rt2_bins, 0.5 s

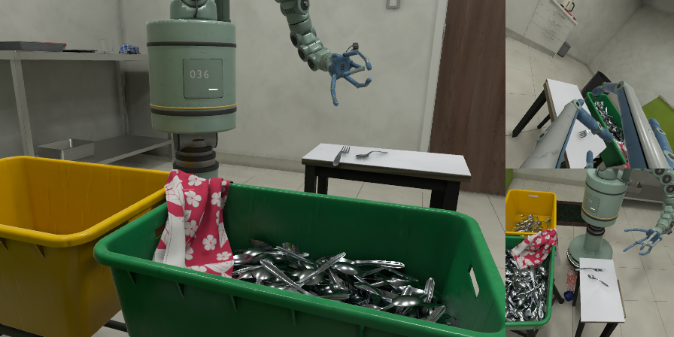R 293 486 818, 99 1 -16, -3 -98 -20, 182, tips 0 50 141, 17 -6 192, 76 104 177, -76 104 177, -17 -6 192. Camera 1333 -320 853, -89 36 -26, 37 93 1

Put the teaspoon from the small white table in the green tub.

0 144 121 116 192 159 127 0 128 128 128 128 128 128 128 128 128 128 128 128 128 128 128
